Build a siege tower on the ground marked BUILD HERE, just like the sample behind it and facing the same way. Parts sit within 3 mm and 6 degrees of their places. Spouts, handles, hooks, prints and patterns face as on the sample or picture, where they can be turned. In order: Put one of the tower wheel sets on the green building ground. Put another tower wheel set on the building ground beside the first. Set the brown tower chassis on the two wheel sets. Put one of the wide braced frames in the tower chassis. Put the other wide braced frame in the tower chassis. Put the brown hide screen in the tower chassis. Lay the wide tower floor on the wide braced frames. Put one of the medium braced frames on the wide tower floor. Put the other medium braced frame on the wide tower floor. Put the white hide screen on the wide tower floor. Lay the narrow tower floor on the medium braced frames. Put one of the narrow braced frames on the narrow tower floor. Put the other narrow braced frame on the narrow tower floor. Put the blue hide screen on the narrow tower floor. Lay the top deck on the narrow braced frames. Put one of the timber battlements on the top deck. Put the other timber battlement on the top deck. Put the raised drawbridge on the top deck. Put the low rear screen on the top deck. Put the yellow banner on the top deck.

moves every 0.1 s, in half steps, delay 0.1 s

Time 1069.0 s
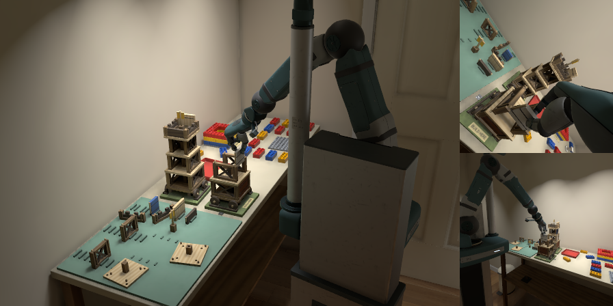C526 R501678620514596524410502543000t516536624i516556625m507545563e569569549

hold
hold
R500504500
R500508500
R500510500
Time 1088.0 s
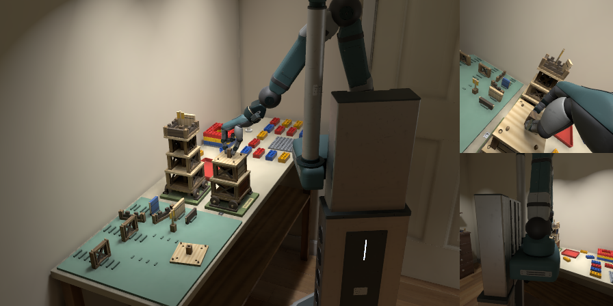C526 R493680625484596477410495543003t515532625i516556626m506545562e584564621

hold
Rt500508498i501493498
R501504502t500502499i500498499
R501506502t500499500i500501500
Rt500497500i500503500
Rt500495500i499506500m500500501
Rt500492500i499511499m500500502
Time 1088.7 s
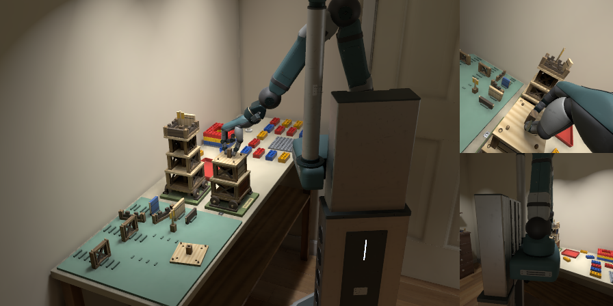C526 R493681625484596477410495543007t515530625i516558626m507545562e583564621

Rt500496500i499508500m500499507
Rt500501500i500504500m500499505
Rm500499507
Rm500500505
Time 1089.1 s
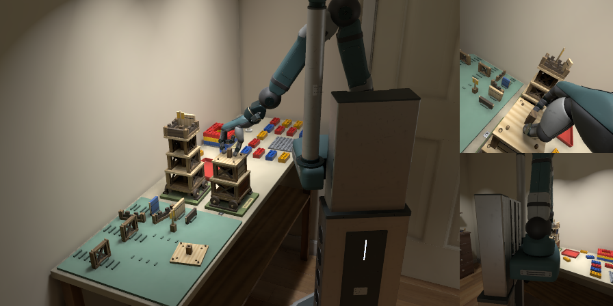C526 R493681625484596477410495543015t515526625i515567626m507544568e583564621

R500496500m500500505
R500480500
R500464500
R502452499
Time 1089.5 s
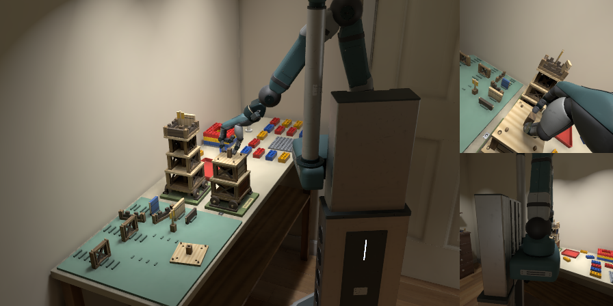C526 R493678625484596477410495543013t515527625i515567626m507543574e585564621

R493450492498500501500
R467462475495498503500
R442480457491498505500
R423502443488498507500
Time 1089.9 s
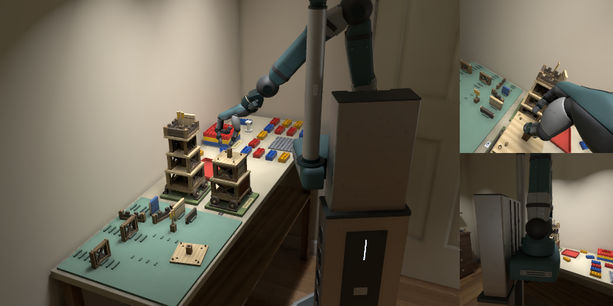C526 R488669621482595475410495543013t515527625i515567626m507544574e591563620

R416514436486498508500
R416518431486498508500
R420518435486500508500
R438514450488500507500
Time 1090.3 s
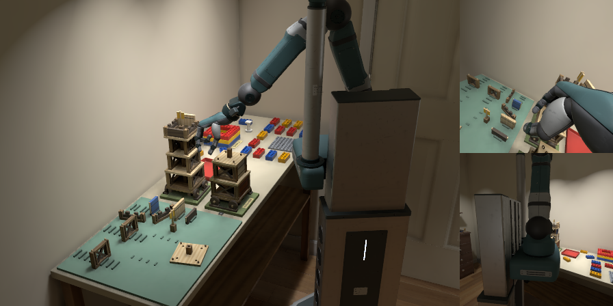C526 R471672608479592466409494542013t515527625i515567626m507544574e576566619

R458510464491500505500
R480504482
R494502494498500501500
hold
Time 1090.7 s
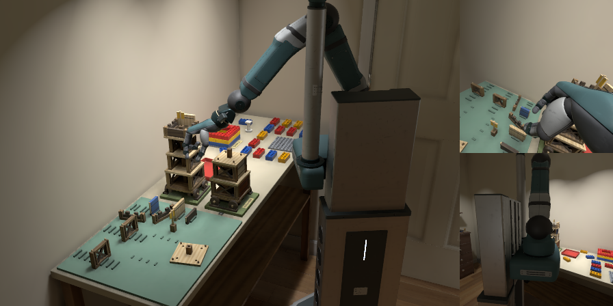C526 R463674602476589462410494543013t515527625i515567626m507544574e567569617

hold
B501500502
B504500512
B509500528
R502500499 B513500539
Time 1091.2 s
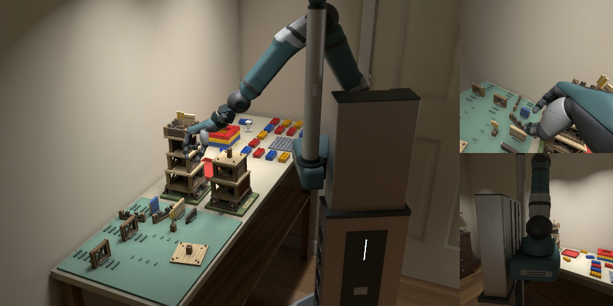C526 R463674601477589461409494542013t515527625i515567626m507544574e566569617

B513500536
R500500500 B507500521
hold
hold
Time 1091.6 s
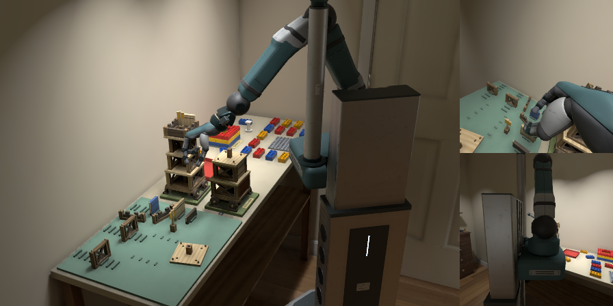C526 R464674592480589459406494533013t515527625i515567626m507544574e565569618

R500500500
hold
hold
hold
